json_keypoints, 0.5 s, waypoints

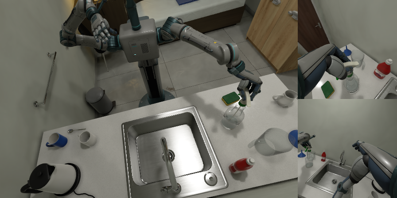R 392 -63 534, 33 51 -79, 90 8 43, 93, tips 15 -37 105, 21 130 99, 4 132 102, -13 132 100, -32 124 76. L 697 494 333, 50 -7 -86, -14 -99 0, 11, tips 16 -34 121, 20 -60 122, 6 -61 123, -12 -54 119, -28 -58 108. Camera 1036 147 961, -53 -12 -84, 5 98 -17
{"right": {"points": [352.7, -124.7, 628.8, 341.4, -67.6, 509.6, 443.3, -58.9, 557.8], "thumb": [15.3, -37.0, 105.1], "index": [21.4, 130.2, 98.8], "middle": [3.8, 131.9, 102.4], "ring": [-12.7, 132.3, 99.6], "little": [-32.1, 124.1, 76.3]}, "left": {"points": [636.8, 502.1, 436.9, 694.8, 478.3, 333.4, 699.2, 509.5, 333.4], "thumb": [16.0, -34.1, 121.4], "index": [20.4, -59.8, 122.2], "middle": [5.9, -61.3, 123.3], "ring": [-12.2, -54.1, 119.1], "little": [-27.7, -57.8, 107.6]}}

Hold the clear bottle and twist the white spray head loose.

{"right": {"points": [367.3, -123.2, 602.0, 351.1, -61.8, 485.5, 454.5, -53.2, 530.7], "thumb": [15.3, -34.5, 106.6], "index": [21.4, 129.3, 99.8], "middle": [3.8, 131.9, 103.4], "ring": [-12.7, 131.3, 100.6], "little": [-31.9, 123.7, 76.8]}, "left": {"points": [618.6, 463.7, 442.7, 663.0, 421.6, 338.9, 674.6, 438.6, 339.0], "thumb": [19.3, -75.3, 96.3], "index": [19.4, -34.4, 111.3], "middle": [5.1, -43.0, 114.1], "ring": [-11.8, -51.2, 117.4], "little": [-27.7, -57.7, 107.7]}}
